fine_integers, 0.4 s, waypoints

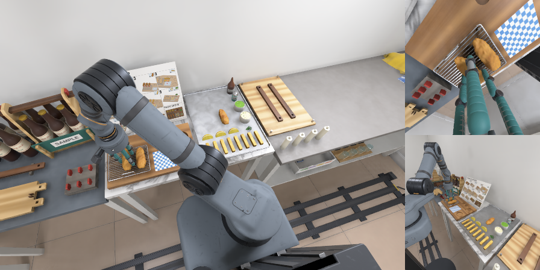R 440 373 69, 0 0 -100, 2 -100 0, 49. Base. Camera 8 150 803, 53 -15 -84, -27 -96 0
43959,37289,6902,31404,373,3,4941,0,0,0

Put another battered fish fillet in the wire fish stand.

43851,37232,6049,31401,-37,-3,4466,1,1,0
